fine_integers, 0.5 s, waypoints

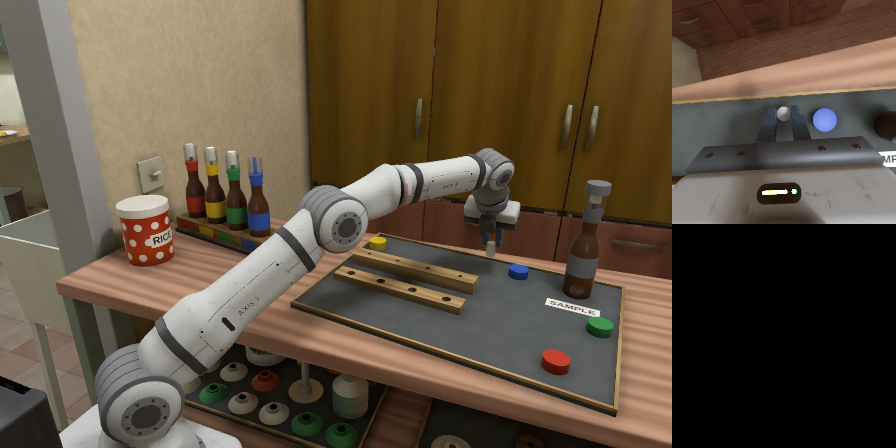R 733 -439 1206, 46 -6 -88, -13 -99 0, 19. Base. Camera -334 -500 1662, 85 37 -38, 39 -92 -1
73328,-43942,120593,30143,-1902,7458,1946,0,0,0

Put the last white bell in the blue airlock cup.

70123,-26166,130572,30258,-1589,7407,1490,-9,0,-1
